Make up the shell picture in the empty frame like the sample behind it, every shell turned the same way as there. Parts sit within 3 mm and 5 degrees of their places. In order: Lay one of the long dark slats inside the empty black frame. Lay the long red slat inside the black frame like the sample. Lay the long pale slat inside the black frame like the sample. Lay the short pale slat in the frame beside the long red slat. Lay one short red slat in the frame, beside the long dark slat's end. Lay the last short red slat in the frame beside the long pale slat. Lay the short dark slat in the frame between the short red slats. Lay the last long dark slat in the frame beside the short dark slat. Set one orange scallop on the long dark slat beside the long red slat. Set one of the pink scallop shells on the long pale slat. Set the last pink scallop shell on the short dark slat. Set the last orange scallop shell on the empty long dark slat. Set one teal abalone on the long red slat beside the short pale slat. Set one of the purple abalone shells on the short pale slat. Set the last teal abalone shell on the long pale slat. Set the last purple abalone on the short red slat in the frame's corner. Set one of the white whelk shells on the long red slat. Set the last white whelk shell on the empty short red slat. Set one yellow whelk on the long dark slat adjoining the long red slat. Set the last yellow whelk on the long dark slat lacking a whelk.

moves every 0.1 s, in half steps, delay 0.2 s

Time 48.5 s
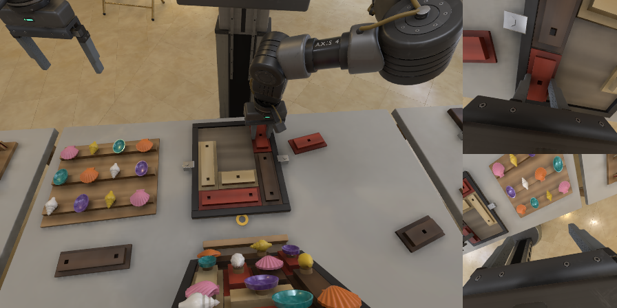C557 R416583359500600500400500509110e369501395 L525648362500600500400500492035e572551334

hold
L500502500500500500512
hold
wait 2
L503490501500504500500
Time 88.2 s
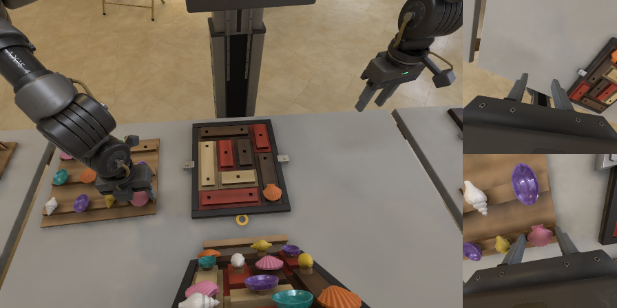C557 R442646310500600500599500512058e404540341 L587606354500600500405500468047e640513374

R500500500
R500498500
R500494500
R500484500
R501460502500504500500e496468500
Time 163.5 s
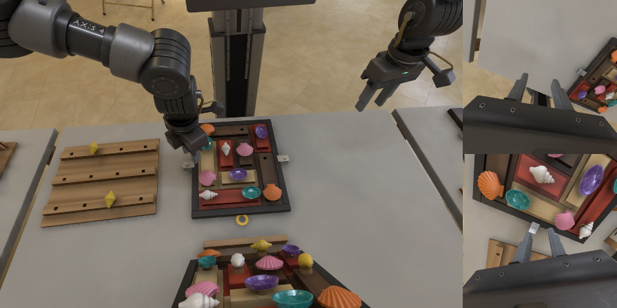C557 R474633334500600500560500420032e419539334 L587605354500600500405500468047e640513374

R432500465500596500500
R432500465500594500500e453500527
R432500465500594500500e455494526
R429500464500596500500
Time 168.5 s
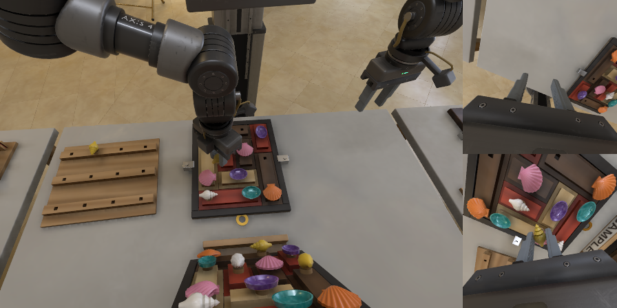C557 R499630332500600500582500443023e448535329 L587605354500600500405500468047e640513374

R608514533500422500500e614504514
R582526527501446497500e581516514
R553532516501472497500
R523530508
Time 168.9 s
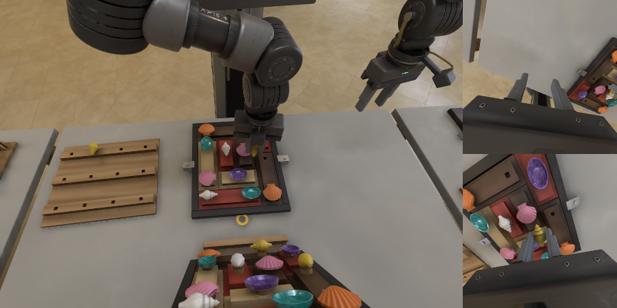C557 R520632338499600500600501495023e467535331 L588606354500600500405500468047e640513374

R505522502
R499514498
R500508500
R500504500
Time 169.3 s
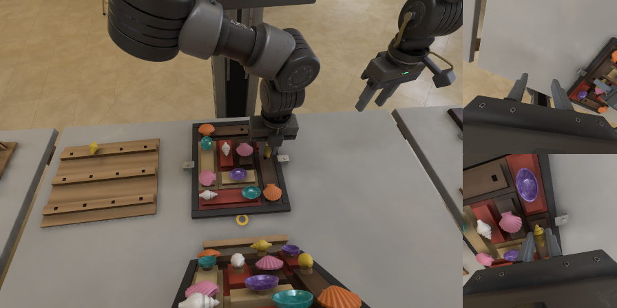C557 R527638340500600500600500507023e474540332 L587605354500600500405500468047e640513374

hold
R498500501
R498500501
hold
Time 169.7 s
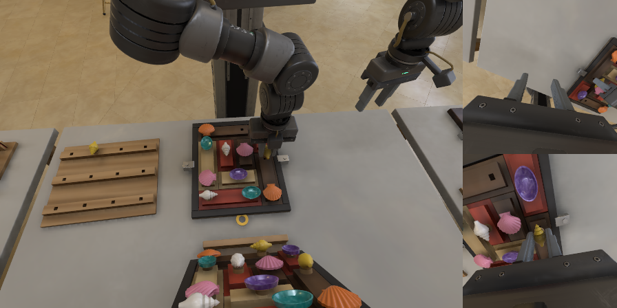C557 R527639340500600500600500507023e474540332 L587606354500600500405500468047e640513374

hold
R500502500498498501500
R498506501
R499508503500498500500
R500510500
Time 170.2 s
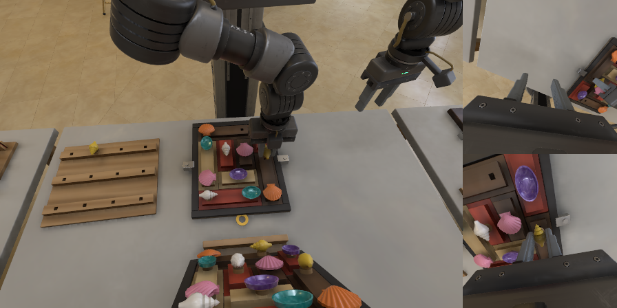C557 R527639340500600500600500508023e475540333 L587606354500600500405500468047e640513374

R500510500
R500510500
hold
hold
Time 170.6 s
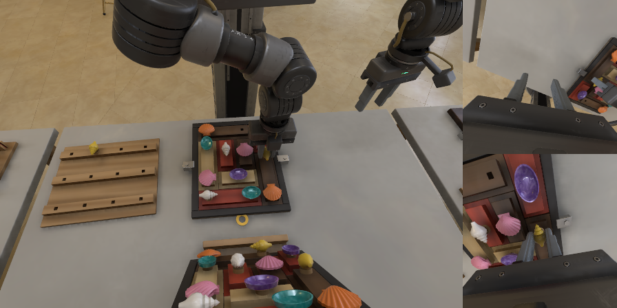C557 R527642341500600500600500508023e475542333 L587606354500600500405500468047e640513374

hold
R500506500
R500510500
hold
R500502500500500500510
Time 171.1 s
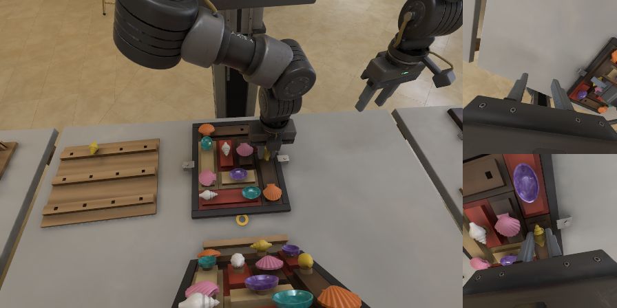C557 R527643341500600500600500508023e475543333 L587605354500600500405500468047e640513374

R498502501500500500506
hold
hold
R500496500
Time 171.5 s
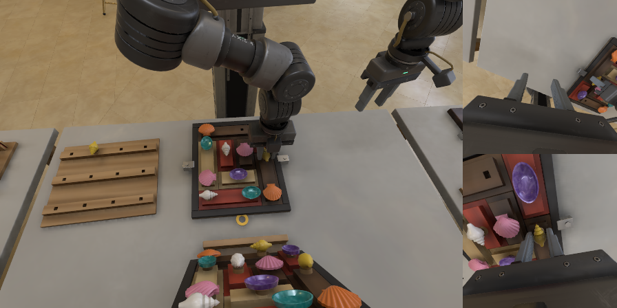C557 R527643341500600500600500508033e475544333 L587605354500600500405500468047e640513374

R500480500
R496464500
R464456502
R430456505500500500503
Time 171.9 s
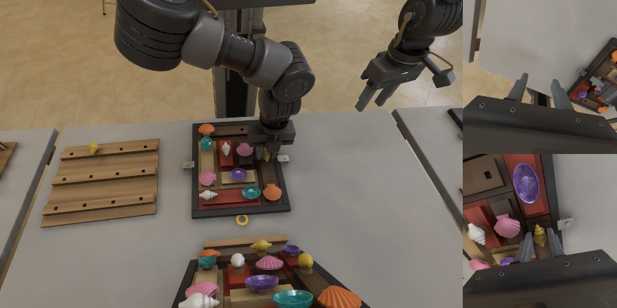C557 R527642341500600500600500508029e475543333 L587606354500600500405500468047e640513374

R396470506
R376488508500498500500e387480488 Le500498500
R365498509e378484495
R367500508
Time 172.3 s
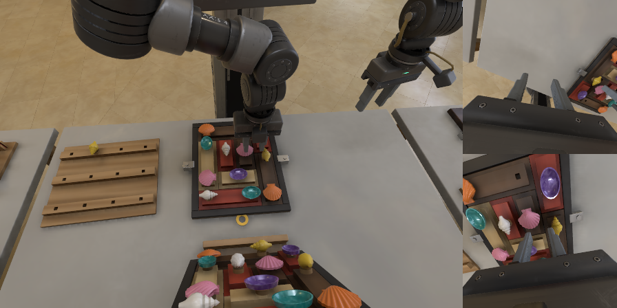C557 R511634342500600499600500508032e455535329 L588606354500600500405500468047e640513374

R367500508501498502500
R368500510
R366500511
R368500510e367492545
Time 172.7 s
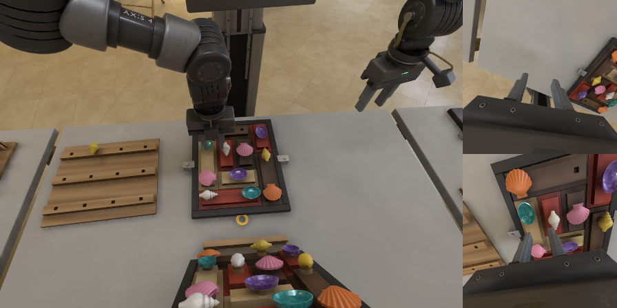C557 R483634343500600499600500510032e428534332 L588606354500600500405500468047e640513374

R369500507500498500500e368490559
R367500508e365494574
R368500510e371498584
R368500510501498502500e375508600
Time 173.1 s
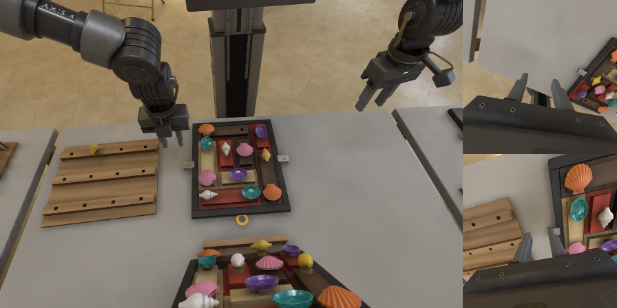C557 R455634345500600499599500511032e399533344 L587606354500600500405500468047e640513374

R367500508e383512610
R365500509
R371500508
R379502509
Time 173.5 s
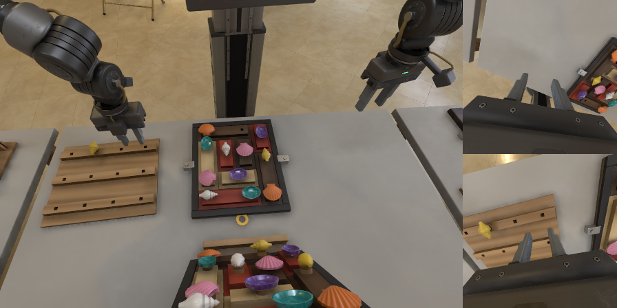C557 R427634346500600500599500512032e375534366 L587606354500600500405500468047e640513374

R400506506500498500500
R427510505
R460512502
R488514500
